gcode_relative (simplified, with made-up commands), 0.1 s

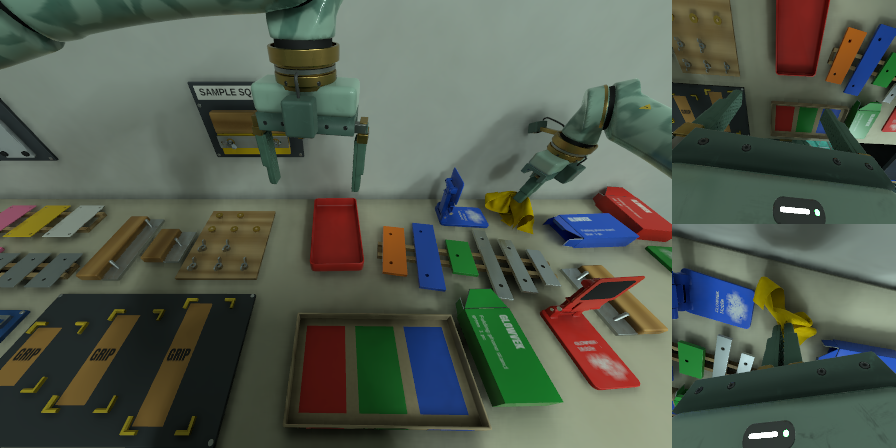R 652 -452 896, 9 7 -99, 43 -90 -2, 3. L 486 35 1056, 0 0 -100, -15 -99 0, 110. Base. Camera 210 1 1237, 71 1 -71, 1 -100 0

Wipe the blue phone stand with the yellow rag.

T1 G91 G1 X0.0 Y0.0 Z0.0 A0.0 B0.0 C0.0 S5.6
